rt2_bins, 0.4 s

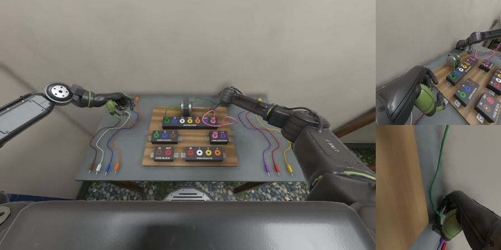R 658 -250 2, 19 -60 -78, 92 38 -7, 2, tips 17 34 106, 19 58 107, 6 43 73, -10 40 65, -21 39 59. L 441 250 151, -25 -54 -81, -91 42 0, 12, tips 17 -28 106, 18 -66 108, 6 -44 74, -10 -40 66, -21 -39 59. Base. Head 0 56. Camera 94 2 583, 56 0 -83, 0 -100 0

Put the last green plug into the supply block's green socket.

0 128 128 128 128 128 128 255 130 137 121 130 120 121 128 128 126 128 128 126 128 128 126 128 128 128 128 128 128 222 128 128 128 128 128 128 128 128 128 128 128 128 128 128 128 128 128 128 128 128
